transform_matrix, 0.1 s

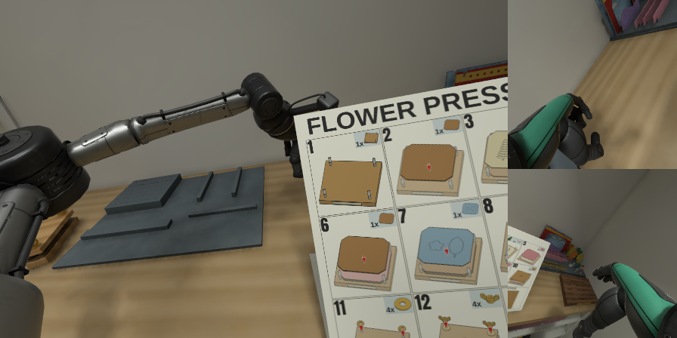R 449 -341 338, 43 0 -90, 90 0 43, 96, tips 15 -12 123, 21 106 124, 4 106 125, -13 107 122, -28 104 102. L 634 288 84, 1 -1 -100, -100 -8 -1, 15, tips 18 -26 108, 17 -69 110, 6 -43 76, -10 -40 66, -21 -39 59. Base. Head 39 11. Camera 217 59 332, 67 62 -42, 60 -78 -20
right matrix: 0.004 0.905 0.426 0.449 1.000 -0.003 -0.003 -0.341 -0.002 0.426 -0.905 0.338; gripper: 0.096; thumb: 0.015 -0.012 0.123; index: 0.021 0.106 0.124; middle: 0.004 0.106 0.125; ring: -0.013 0.107 0.122; little: -0.028 0.104 0.102
left matrix: 0.077 -0.997 0.006 0.634 -0.997 -0.077 -0.005 0.288 0.006 -0.006 -1.000 0.084; gripper: 0.015; thumb: 0.018 -0.026 0.108; index: 0.017 -0.069 0.110; middle: 0.006 -0.043 0.076; ring: -0.010 -0.040 0.066; little: -0.021 -0.039 0.059
base: 0.000 0.000 0.000
head: 0.680 0.193

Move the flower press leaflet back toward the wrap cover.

left gripper: 0.061; thumb: 0.018 0.003 0.124; index: 0.018 -0.098 0.125; middle: 0.004 -0.076 0.120; ring: -0.013 -0.062 0.111; little: -0.022 -0.047 0.091
head: 0.679 0.193
